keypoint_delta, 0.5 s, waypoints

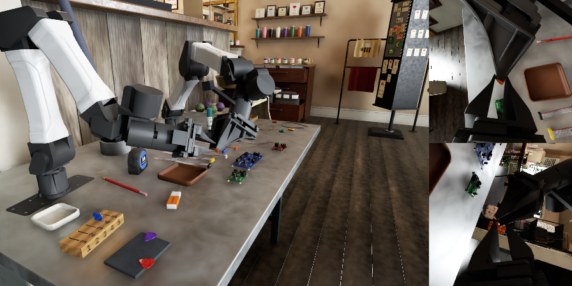R -10 210 620, 92 25 28, 13 -91 39, 16. L 3 210 629, -28 76 -59, -65 31 70, 21. Camera 325, 0 31 95, 100 0 0

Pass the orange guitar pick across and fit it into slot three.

R501503500500491504498511495 L500500500503499497497502503
